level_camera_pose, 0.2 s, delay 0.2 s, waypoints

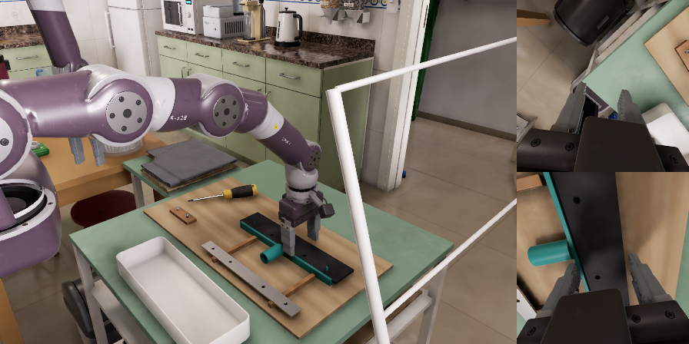R 93 572 796, 3 100 3, 76 -4 65, 70. L -430 431 960, 0 100 0, 98 0 -21, 46. Base. Camera 616, 0 44 90, 100 1 0
R523643449503600503576496565070 L393608490500600500598500479046 B500500500

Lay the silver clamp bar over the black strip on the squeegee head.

R506634430503600503576495565070 L392608490
